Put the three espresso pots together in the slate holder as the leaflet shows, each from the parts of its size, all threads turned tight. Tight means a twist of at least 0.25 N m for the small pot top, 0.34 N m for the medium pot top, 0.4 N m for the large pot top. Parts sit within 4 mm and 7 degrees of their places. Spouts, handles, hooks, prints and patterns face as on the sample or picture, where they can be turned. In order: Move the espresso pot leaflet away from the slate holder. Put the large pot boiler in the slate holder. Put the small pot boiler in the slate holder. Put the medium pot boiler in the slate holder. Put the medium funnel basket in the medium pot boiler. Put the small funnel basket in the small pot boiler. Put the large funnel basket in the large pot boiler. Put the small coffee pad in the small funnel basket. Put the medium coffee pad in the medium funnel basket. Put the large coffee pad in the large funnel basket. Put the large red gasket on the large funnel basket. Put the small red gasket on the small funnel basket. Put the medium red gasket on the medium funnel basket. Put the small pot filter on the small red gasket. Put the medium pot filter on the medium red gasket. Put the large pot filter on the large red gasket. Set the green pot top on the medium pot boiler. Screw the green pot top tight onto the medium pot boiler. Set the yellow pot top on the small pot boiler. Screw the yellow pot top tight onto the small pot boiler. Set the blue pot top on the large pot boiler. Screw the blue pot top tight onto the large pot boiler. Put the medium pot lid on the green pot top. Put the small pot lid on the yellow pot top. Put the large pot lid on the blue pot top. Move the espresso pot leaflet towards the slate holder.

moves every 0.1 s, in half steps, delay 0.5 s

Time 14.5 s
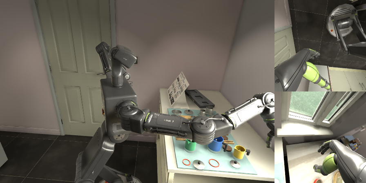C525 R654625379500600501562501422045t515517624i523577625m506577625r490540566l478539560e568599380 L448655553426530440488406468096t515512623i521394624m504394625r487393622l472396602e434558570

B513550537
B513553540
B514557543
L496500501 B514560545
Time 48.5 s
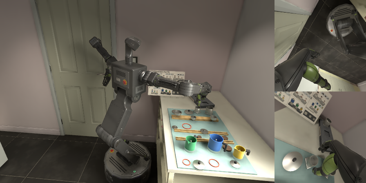C525 R639669557500600500526500597063t515508625i524586625m506585626r490540567l479539560e582602485 L418656646464530412504406466096t515512623i521394624m504394625r487393622l472396602e398558653

R504512502
R508528503
R506536502t500505500i499497500m500497500r500500499l500500499
R504536502t500504500i500495500m500495500
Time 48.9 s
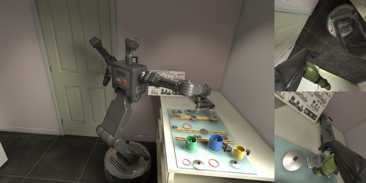C525 R639672557500600500526500597063t515508625i524586625m506585626r490540567l479539560e583603485 L418656646463530412505406466096t515512623i521394624m504394625r487393622l472396602e398558653

R500532502t500511500i500488500m500488500
R498526500t500502500i500499500m500498500
R498514500t500510499i499496500m500495499r500500499l501500499
Rt500503500i500495500m500496500r500500501l501500500
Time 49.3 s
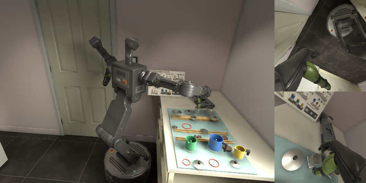C525 R640677557500600500526500597062t515509625i524585625m506585626r490540566l478539560e584605486 L418656646464530412504406466096t515512623i521394624m504394625r487393622l472396602e398558653

Rt500504500i500495500m500495500r500500501
R500498500t500502500i500499500m500499500l500500501
Rt501512498i499497499m500497499r500500498l500500499
Rt501520496i499493499m500493498r500500497l500500497
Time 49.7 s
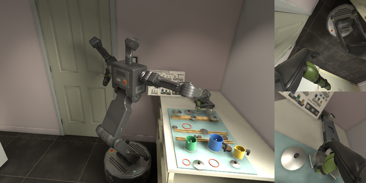C525 R640683557500600500526500597047t515516625i524579625m506578625r490540565l479539559e585607487 L418656646463530412505406466096t515512623i521394624m504394625r487393622l472396602e398558653

Rt502521495i499491498m500491497r500500497
Rt501521495i499488498m499489497r500500497l501501497
R500498502t501519496r500500497
R500498504t501518496i499489498m500490497r500500497l501501498
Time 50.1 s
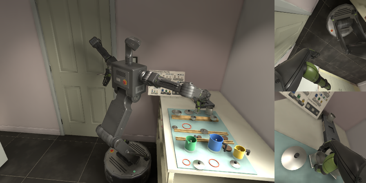C525 R640683557500600500526500597041t515519624i523576625m506575625r490540566l479539559e585607487 L418656646463530412505406466096t515512623i521394624m504394625r487393622l472396602e398558653

Rt501517497i500491499m500491498r500500497l500500498
Rt501515497i500492499m500493498l500500498
Rt501513497i499493499r500501497l500500498
Rt501511498i499494499m500494499l500501498
R500490502t500509498i499495499m500495499
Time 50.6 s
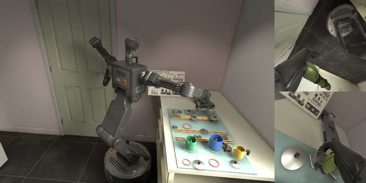C525 R641683557500600500526500597039t515521624i523575625m506574625r490540561l479540555e585607487 L418656646463530412505406466096t515512623i521394624m504394625r487393622l472396602e398558653

R500476502r499501499
R509462511500504500500t500510498l500501499
R522458526500508500500t501513498i500494499m500494498r500501499
R535464543500510500500t501515497i500493499m500493498r500502499
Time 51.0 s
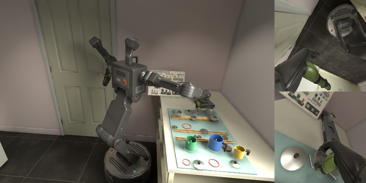C525 R641683557500600500526500597039t515520624i524575625m506574625r490540558l479540552e585607487 L418656646463530412505406466096t515512623i521394624m504394625r487393622l472396602e398558653

R549480558500514500500t501516497
R557490568500516500500
R562494571500518500500t501515497i499493499
R562496571500518500500t501514497
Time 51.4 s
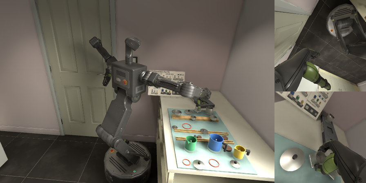C525 R642678559500600500528500596040t515520624i523575625m506574625r490541557l478542551e586607488 L418656646463530412504406466096t515512623i521394624m504394625r487393622l472396602e398558653

R560496572500518498500
R557496568500518498500e532520580
R553496562500516498500
R544494551500514498500
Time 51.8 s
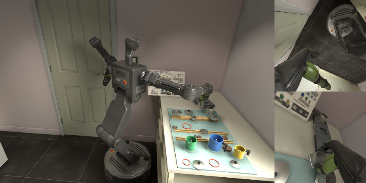C525 R653674572500600500538500593039t515520624i524575625m506574625r490543556l478542551e594618500 L418656646463530412505406466096t515512623i521394624m504394625r487393622l472396602e398558653

R529498536500510498500
R518498519
R506496506500502498500
hold
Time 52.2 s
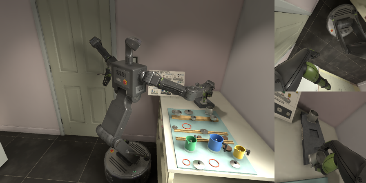C525 R667674587499600500550500586039t515520624i524575625m506574625r490543556l478542551e601624518 L418656646463530412505406466096t515512623i521394624m504394625r487393622l472396602e398558653

hold
hold
R498498500
R498500500
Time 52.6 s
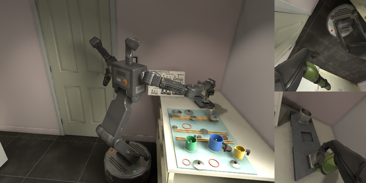C525 R673674594500600500555500583039t515520624i524575625m506574625r490543556l478542551e603625526 L418656646463530412505406466096t515512623i521394624m504394625r487393622l472396602e398558653

R498508498500498500500
R498516498502496500500
R498518498
R498518498500498500500
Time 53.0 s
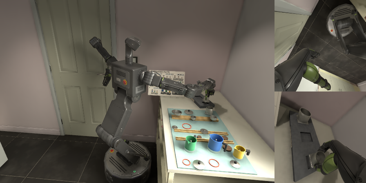C525 R673674594500600500556500583039t515520624i524575625m506574625r490543556l478542551e603625525 L418656646463530412505406466096t515512623i521394624m504394625r487393622l472396602e398558653

R498516500
R498514500
R498512498
R498510498
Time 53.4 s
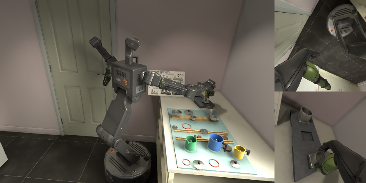C525 R673677594500600500554500584039t515520624i524575625m506574625r490543556l478542551e603626526 L418656646463530412505406466096t515512623i521394624m504394625r487393622l472396602e398558653

R498506498
hold
hold
hold
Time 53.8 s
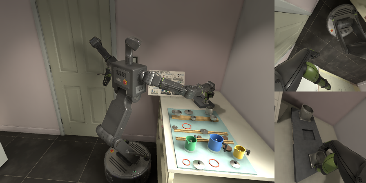C525 R673681594500600500554500584039t515520624i524575625m506574625r490543556l478542551e603628527 L418656646463530412505406466096t515512623i521394624m504394625r487393622l472396602e398558653

Rt501507499i499496500m500496499
Rt500501500i500500501m500499500
Rt500498500i500502500m500502500
Rt500496500i500504500m500504500
Rt500494500i500505499m500506500r500499502l500499501
Rr500500504l501497503
Rt500497500i500501500m500502500r500499504l501498505
Rr500498506
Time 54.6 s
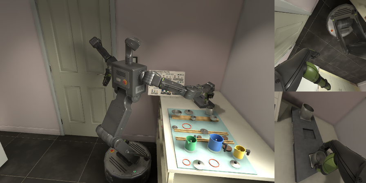C525 R673682594500600500554500584041t515519624i524576626m506575625r490543556l478542551e603628527 L418656646463530412505406466096t515512623i521394624m504394625r487393622l472396602e398558653

R498494500t500496500i500503500m500503500r500498505l500500502
R498492500r500499504l500500503
R500484498
R500472498r500500502
